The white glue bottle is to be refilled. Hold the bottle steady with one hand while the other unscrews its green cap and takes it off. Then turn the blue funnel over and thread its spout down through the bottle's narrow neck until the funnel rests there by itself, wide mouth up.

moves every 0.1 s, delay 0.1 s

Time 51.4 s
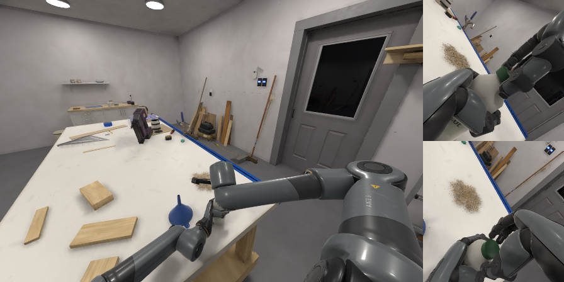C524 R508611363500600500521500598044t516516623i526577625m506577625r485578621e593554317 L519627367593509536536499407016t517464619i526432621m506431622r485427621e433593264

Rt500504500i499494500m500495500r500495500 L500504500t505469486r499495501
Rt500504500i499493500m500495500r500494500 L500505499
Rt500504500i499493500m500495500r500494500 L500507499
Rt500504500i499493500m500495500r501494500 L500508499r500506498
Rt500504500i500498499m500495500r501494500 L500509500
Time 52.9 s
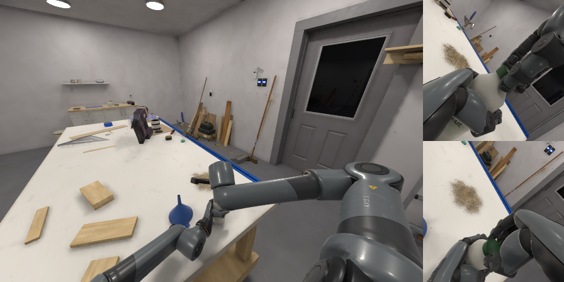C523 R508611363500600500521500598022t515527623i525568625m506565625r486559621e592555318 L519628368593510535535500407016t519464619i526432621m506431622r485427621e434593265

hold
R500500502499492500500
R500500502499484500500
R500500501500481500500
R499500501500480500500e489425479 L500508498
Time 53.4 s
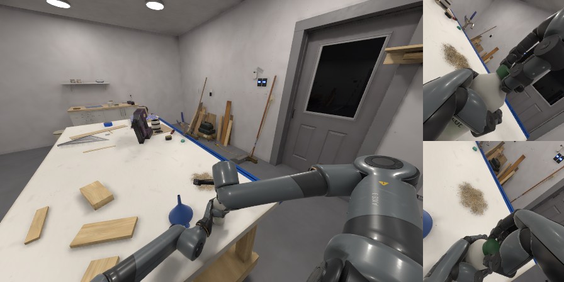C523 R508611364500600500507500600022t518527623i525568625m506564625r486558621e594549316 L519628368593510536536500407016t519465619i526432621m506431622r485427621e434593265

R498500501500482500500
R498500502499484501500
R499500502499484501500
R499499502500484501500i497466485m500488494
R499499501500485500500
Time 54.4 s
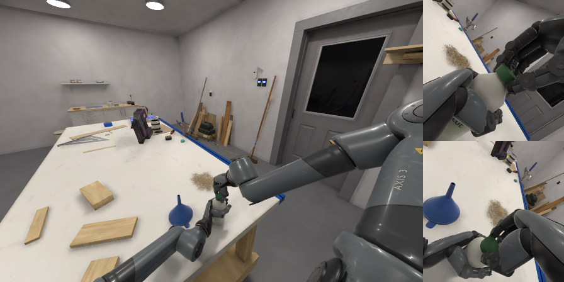C523 R508611364500600500454500589019t523529623i526570626m506559623r486558621e586516303 L518628368592510537537500407016t520465619i526432621m506431622r485427621e434594264

R497499500499483500500
R497499500499484500500
R497499499500489501500
R497499499500494501500
Rt498543477
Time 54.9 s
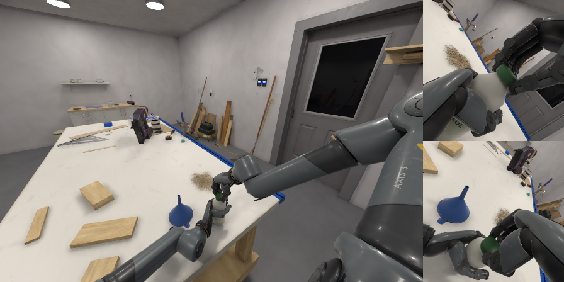C523 R508611364500600501438499578020t519529623i526570625m506561624r486558621e584512301 L518628368592510538538500407016t520465619i526432621m506431622r485427621e434595263

Rt503542478m500487494
Rt509538481i497469487
Rt512532487i498474490m500485494e486487497
Rt513525491i498478492m500488495e477480497
R499499500499499499500t512519495i499482495m500490497e477481497
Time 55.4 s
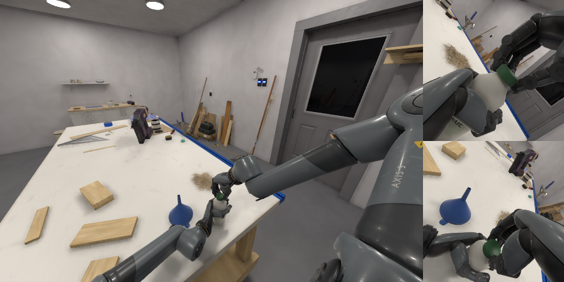C523 R508611364499600501436499577020t508530622i525567625m506564625r486558621e583511301 L519628367593510536536500407016t520465619i526432621m506431622r485427621e434593264

Rt510518495i499483495m500492497e481486498
Ri499482495m500494498e485490498
Rt508523493i498481494m500494498e489493498
Rt507525492i498480493e492495499
Rt508526492e494496500
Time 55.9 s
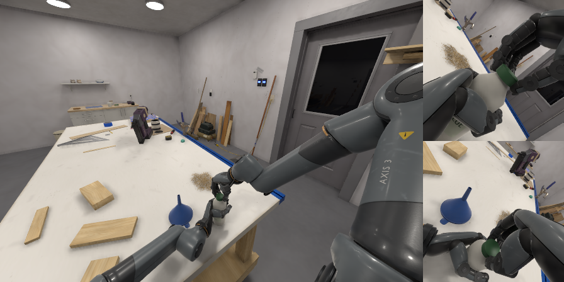C523 R508611364500600500435500576022t513527623i525567625m506563624r486558621e574505300 L518628367593510536536500407016t520465619i526432621m506431622r485427621e434593264

Rt508525492
hold
hold
hold
hold
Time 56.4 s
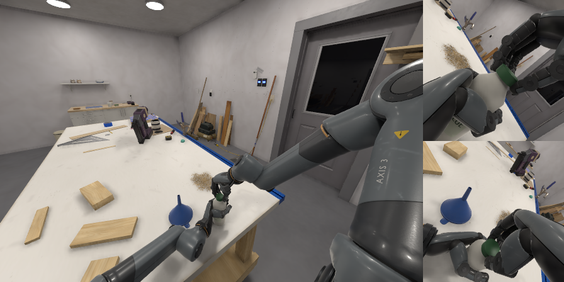C523 R508611364500600500435500576022t514527623i525567625m506562624r486558621e573504300 L518628367593510536536500407016t520465619i526432621m506431622r485427621e434593264

R500500500500488501500e512509502
R501499501499475500500e548543511
R502500502499464500500
R506503503498452497500t508525492
R506504504499444496500t504525492i499482495m500494497
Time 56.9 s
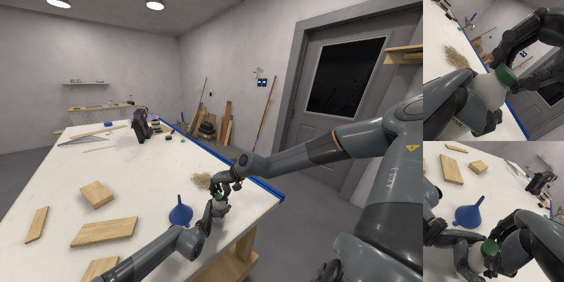C523 R507610364497600501413497549022t515527623i525568625m506562625r486558621e585514303 L518627367593510536536500407016t519464619i526432621m506431622r485427621e434594264

R501502501498447499500
R498501499498450500500
R498501500498451499500
R501502502498452499500
R501502502499452499500i498480493
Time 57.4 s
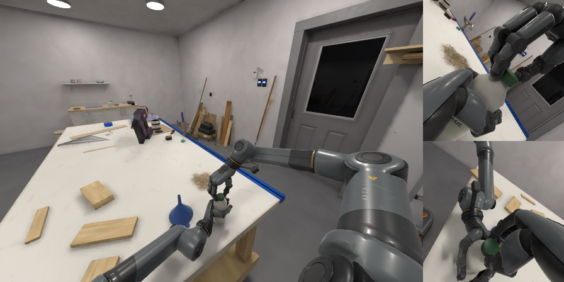C523 R507610365499600499411498455021t515528623i525569626m506562624r486558621e591548318 L519628368593510536536501407016t519464619i526432621m506431622r485427621e435593265

R500501501499451499500e465526530
R499501500499451498500
R500501501500451498500
R501501501500453499500e467505518
R501501501499460499500e474492513
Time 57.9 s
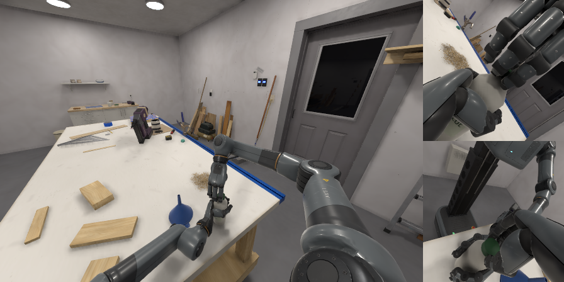C523 R507610364499600499481499402021t515528623i525569625m506563624r486558621e574562332 L520628368593510535535500406016t519464619i526432621m506431622r485427621e435593265

R501501501499469499500e482483509
R502500502500483499500
hold
hold
R502501502501500500500
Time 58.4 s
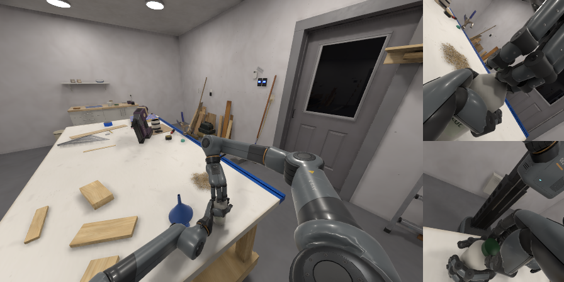C523 R507609364501600498519498402021t514528623i525569625m506563624r486558621e565558337 L519627368593510535535499406016t519464619i526432621m506431622r485427621e434592265

hold
hold
R500501501500500500500
hold
hold
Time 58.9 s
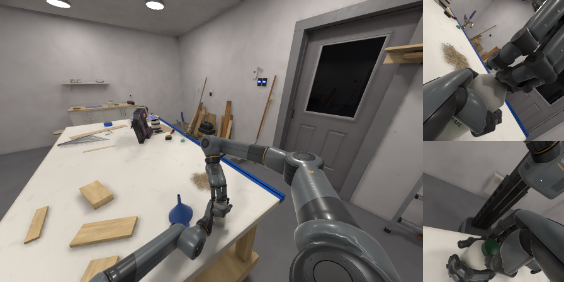C523 R506610364501600498520498402021t514528623i525569625m506563624r486558621e565558337 L519627368593510535535500406016t519464619i526432621m506431622r485427621e434592265

hold
R500501501500500500500
hold
hold
hold
Rt505522492i498481494
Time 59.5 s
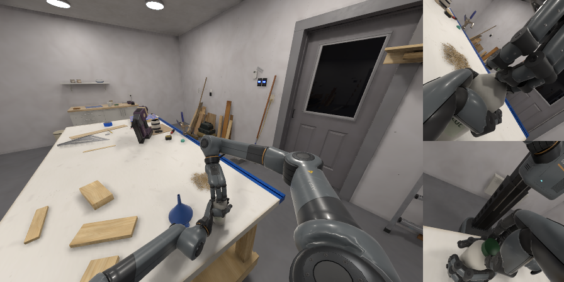C523 R506610364501600498521498402022t514528623i525569625m506563624r486558621e564558337 L519627368593510535535499406016t519464619i526432621m506431622r485427621e434592265

Rt502511497i499491498m500497499
Rt500499500i500500501m500501500
Ri500501500r500501500
Rt500499500i500501500m500502500r500502500
Rt500498500i500501499m500502500r500503500
Rt500497500i500503500m500503500r500504500
Rt501492500i501508499m500511500r499514500
Rt502489500i501510499m500516499r498518500
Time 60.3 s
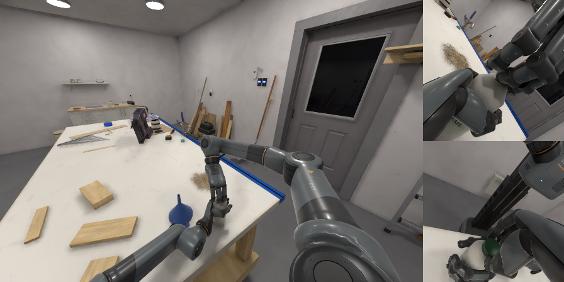C523 R506610364501600498521498402028t514525623i526572625m506566625r486561621e564558337 L519627368593510535535500406016t519464619i526432621m506431622r485427621e434593265

Ri501506499
Ri500501500m500505500
Rt501498500
hold
Rm500499500
Rm500499500
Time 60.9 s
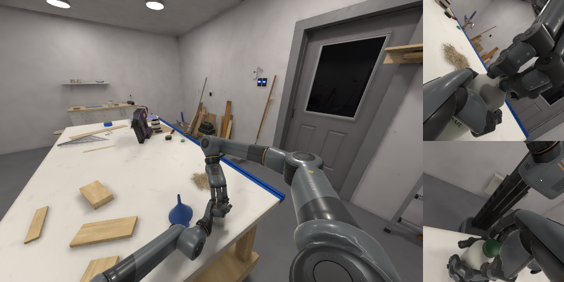C523 R506610364501600498520498402049t516514623i526579625m506580625r485579621e565558337 L519627368593510535535500406016t519464619i526432621m506431622r485427621e434593265

R501500502500509500500
R502500503500522500500
R503501503500534500500
R502502502500543500500
R501501501501548501500
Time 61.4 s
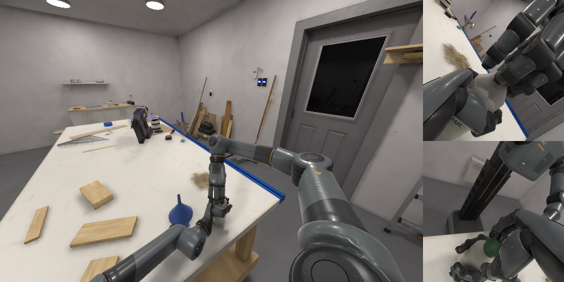C523 R507610365501600498483499401049t517514623i526579625m506579625r485579621e569557335 L519627368593510535535500406016t519464619i526432621m506431622r485427621e434593265

R501500501501550501500
R501500501501550501500
R500500501500550501500
R500500500500550501500
R500501500501550501500
